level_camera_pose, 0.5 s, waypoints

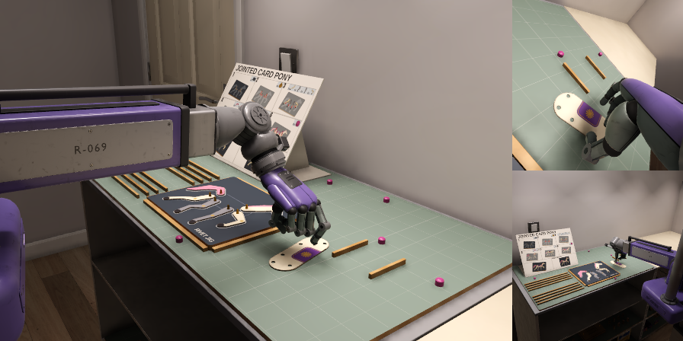R 77 411 802, -1 100 1, 76 2 -65, 31, tips 15 13 109, 15 82 110, 6 36 87, -9 31 78, -18 32 70. Base. Camera 452, 0 33 94, 100 0 0
R519603451499600501576502435031t500500500i500500500m500500500r500500500l500500500 B500500500

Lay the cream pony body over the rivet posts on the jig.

R519610450499600501575501433031l501500500
